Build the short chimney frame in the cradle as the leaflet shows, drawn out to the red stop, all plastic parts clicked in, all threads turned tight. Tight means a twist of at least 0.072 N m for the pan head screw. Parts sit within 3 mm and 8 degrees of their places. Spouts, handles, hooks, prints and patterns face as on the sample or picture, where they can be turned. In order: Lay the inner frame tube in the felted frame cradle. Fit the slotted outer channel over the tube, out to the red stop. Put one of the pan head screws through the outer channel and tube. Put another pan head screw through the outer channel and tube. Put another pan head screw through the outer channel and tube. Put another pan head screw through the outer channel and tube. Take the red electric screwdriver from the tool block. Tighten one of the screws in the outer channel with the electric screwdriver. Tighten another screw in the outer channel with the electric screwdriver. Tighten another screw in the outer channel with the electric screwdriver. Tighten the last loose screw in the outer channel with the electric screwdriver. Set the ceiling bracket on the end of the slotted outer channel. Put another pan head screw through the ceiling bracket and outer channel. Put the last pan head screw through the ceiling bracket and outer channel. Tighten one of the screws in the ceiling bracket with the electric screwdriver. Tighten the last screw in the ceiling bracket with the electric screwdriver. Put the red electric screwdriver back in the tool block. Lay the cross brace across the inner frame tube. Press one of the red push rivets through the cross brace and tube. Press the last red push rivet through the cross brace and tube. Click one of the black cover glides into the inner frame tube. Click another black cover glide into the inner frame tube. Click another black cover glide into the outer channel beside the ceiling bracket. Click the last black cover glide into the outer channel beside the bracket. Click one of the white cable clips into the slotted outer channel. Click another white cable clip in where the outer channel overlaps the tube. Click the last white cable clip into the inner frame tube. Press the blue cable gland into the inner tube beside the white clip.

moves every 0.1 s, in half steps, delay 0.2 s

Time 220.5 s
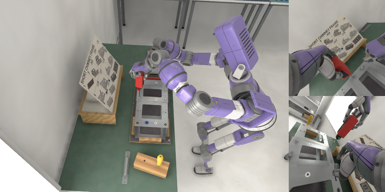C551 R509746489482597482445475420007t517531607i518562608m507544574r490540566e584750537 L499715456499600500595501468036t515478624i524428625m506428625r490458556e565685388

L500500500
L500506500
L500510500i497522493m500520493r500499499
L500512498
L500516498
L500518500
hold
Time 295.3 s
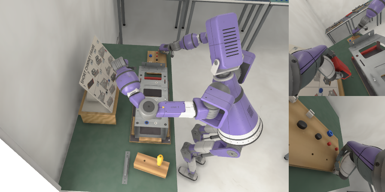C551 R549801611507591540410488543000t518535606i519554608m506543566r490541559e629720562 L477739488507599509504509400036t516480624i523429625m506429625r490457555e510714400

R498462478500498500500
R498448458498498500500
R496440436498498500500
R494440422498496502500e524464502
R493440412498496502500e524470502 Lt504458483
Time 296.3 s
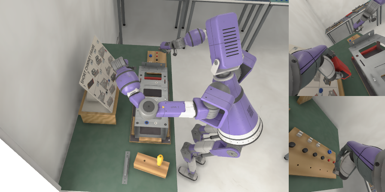C551 R546774580503593538409487539000t517535606i519554608m506544565r490542557e638707563 L477739488507599510504509400036t516480624i523429625m506429625r490457555e510714400

R485442415496500502500
R485440413e469470493
R485442415498500500500e463460490
R483444413496500502500
R485448411
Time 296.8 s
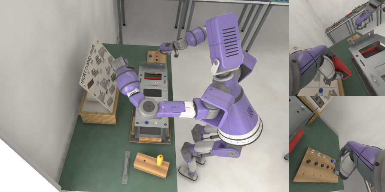C551 R542757557500593536409486539000t517535606i519554608m506544565r490542557e631699561 L477739488506599510504509401036t516480624i523429625m506429625r490457555e510713400

R487450407496502502500
R488462405496504502500e437466474
R489476407496504502500e435468470
R492502422e441484474
R494530442498502500500e448504479
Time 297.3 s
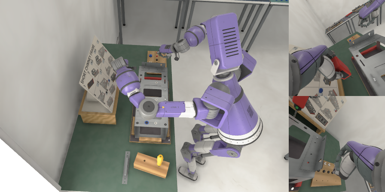C551 R539745531498594533410484541000t517535606i519554608m506544565r490542557e616690555 L477739488506599509504509400036t516480624i523429625m506429625r490457555e510713400

R497546470498502500500e465518490
R499554490e480524498
R500548500 Lt503458483
R502540500
R502524500
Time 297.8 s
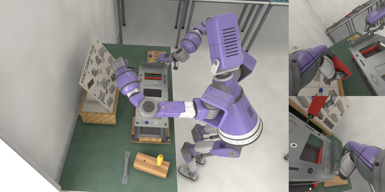C551 R537755521499595532411485542000t517535606i519554608m506544565r490542557e607694552 L477739488506599509504509400036t516480624i523429625m506429625r490457555e510713400

R500506500
hold
hold
hold
Rt500503499i500495497
hold
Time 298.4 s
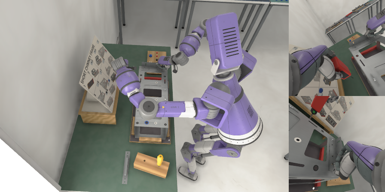C551 R538759521499595532411485542000t517535606i519554608m506544565r490542557e606696553 L477739488507599509504509400036t514480624i523429625m506429625r490457555e510714400

hold
R500502498502500498500
R498504496506500495500
R498506496507500493500
R500506496505500493500
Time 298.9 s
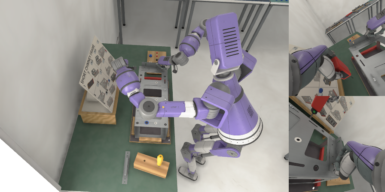C551 R537759521500594533410485542000t517535607i519554608m506544565r490542557e605696552 L477739488507599509504509400036t514480624i523429625m506429625r490457555e510714400

R500504498
R500504500
hold
R502502500
R502502500
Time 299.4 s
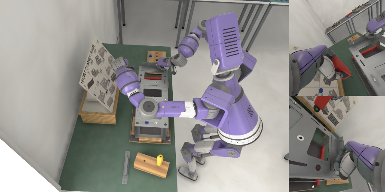C551 R537761520503593535410487542000t517535607i519554608m506544565r490542557e603696551 L477739488507599509504509400036t514480624i523429625m506429625r490457555e510714400

R502502500
R500502500
R498502500
hold
R502500500
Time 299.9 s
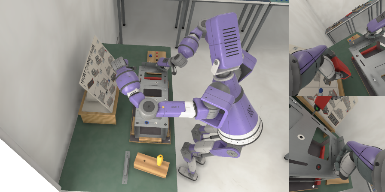C551 R537761520503593535410487542000t517535607i519554608m506544565r490542557e603697551 L477739488507599509504509400036t514480624i523429625m506429625r490457555e510714400

R502500500
R500502500
Lt506458483
R500502500t500505498i501495497
hold
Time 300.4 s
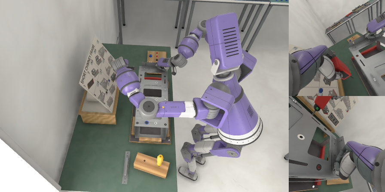C551 R537762520503593535410487542000t517535607i519554608m506544565r490542557e603697551 L477739488507599509504509400036t515480624i523429625m506429625r490457555e510714400

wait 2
Rt500502499i500497499
Rt500500499i500499500
Rt500499500i500501500
Rt500498500i500502500
Rt500497500i500503499
Rt500496500i499504500
Rt500496500i499507500m500499503r500499503
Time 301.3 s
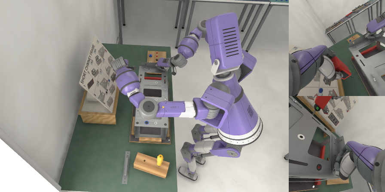C551 R537762520503593535410487542001t517534606i519555608m506544565r490542557e603697551 L477739488507599509504509400036t516480624i523429625m506429625r490457555e510714400

Rt500499500i499506500m500500506r500499505
Rm500500506r500499505
Rt501501500m500500506r500499505
Rm500499504r500500506
Rm500500502r500500506
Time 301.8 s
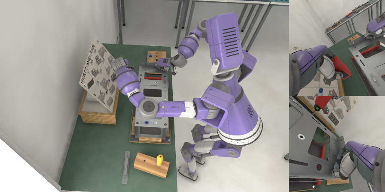C551 R537762520503593535410487542007t517531606i518563608m506544570r490541562e603697551 L477739488507599509504509400036t516480624i523429625m506429625r490457555e510714400

Rm500500501r500500506
hold
Rm500500501
Rt500499500i500501500r500501501
Rr500501500
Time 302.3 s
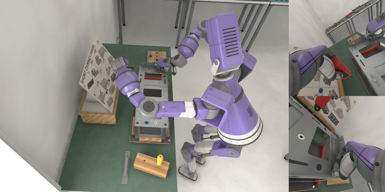C551 R537762520503593535410487542008t518530606i518564608m506543574r490541570e602697551 L477739488507599509504509400036t515480624i523429625m506429625r490457555e510714400

Rr499501499 Lt504458483
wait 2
Rt500498500i500501499r500500499
Rr500500498
Ri500501500r501500498
Rr501499497
hold
Rr500499497
hold
R500494500 L505488508
R500480500 L514472519498498502500
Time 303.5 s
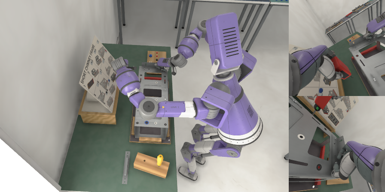C551 R537762520503593535410487542010t518529606i518565608m506543574r490540565e603697551 L477739488507599509504509400036t515480624i523429625m506429625r490457555e510714400

R502464500r500500501 L522452536496496502500
R502450500e512468497 L529440549496496502500
R503440508498498500500e522466500 L532432555496496504500
R504434520496498500500r500500501e541468512 L530426557496496504500
R507450546488492501500 L534426557496498504500
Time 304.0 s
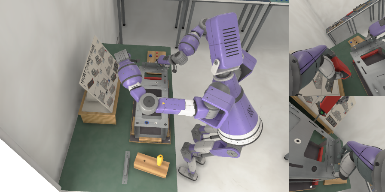C551 R537753520503593535410487541010t518529606i518565608m506543574r490540565e606691551 L482729497505600507506507400036t515480624i523429625m506429625r490457555e510706409

R514484579476486502500 L542434554496500504500
R518518597470482503500 L554438553496502504500
R520548598468480503500 L564444552e521454544
R515564587470484503500e587552521 L567454545498502502500
R508568582472488501500 L569460541498502502500
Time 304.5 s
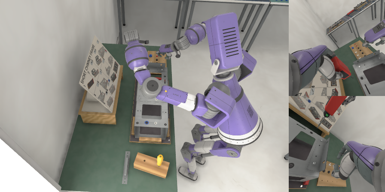C551 R540748538498598518406493532010t518529606i518565608m506543574r490540566e632698561 L494711512501600504506503400036t515480624i523429625m506429625r490457555e515693424

R503558570476492500500 L556482533498502502500
R501544550482498502500 L532516519
R501526528490500501500 L513534507
R499510510 L502534500
L500524498
